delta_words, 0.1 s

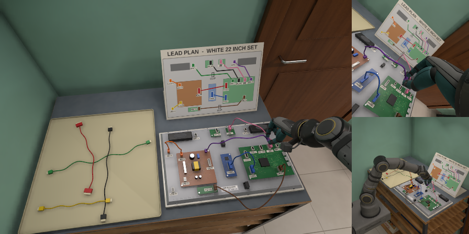R 291 557 324, -12 99 -2, -11 0 99, 2, tips 12 28 104, 13 49 106, 6 37 53. Base. Camera 1601, 0 81 59, 100 0 0

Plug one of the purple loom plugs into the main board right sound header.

R right 41 down 39 away 11 tipnear 1 tipleft 12 close 2t501511496i502489496m500500500 B500500500
